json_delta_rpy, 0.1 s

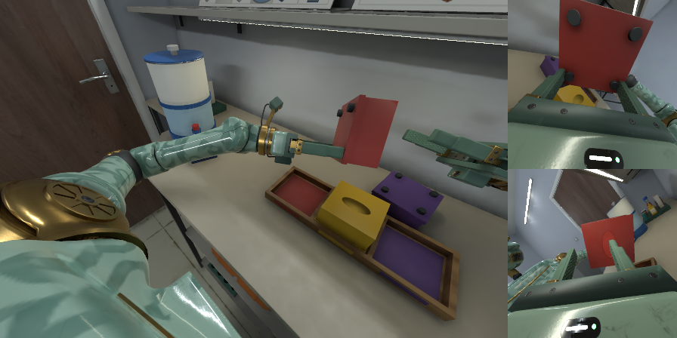R 570 14 243, -34 91 22, 76 41 -50, 60. L 511 141 185, 46 -89 0, -77 -39 51, 95. Base. Head 42 43. Camera 173 56 416, 54 49 -68, 67 -74 0

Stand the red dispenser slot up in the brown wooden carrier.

{"right": {"position": {"x": -6.5, "y": 9.6, "z": -1.8}, "rotation": {"roll": 0.4, "pitch": 0.4, "yaw": -0.5}}, "left": {"grip": 0.78}}
